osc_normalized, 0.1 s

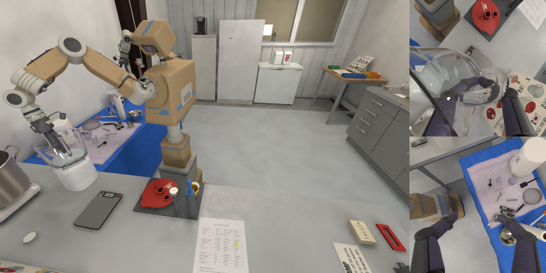R 493 -186 448, 12 37 -92, 95 -32 0, 75, tips 0 -46 146, 0 45 147. L 236 589 360, -31 1 -95, -71 66 24, 0, tips 0 8 146, 0 -7 146. Base. Camera -505 991 807, 22 -80 -56, -97 -26 -1

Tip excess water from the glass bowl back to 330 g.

[0.000, 0.000, 0.000, 0.000, 0.000, 0.000, -0.17, 0.000, 0.000, 0.000, 0.000, 0.000, 0.000, 0.000, 0.000, 0.000, 0.000, 0.000, 0.000, 1.00, 0.000, 0.000, 0.000, 0.000, 0.000, 0.000, 0.000, 0.000, 0.000]
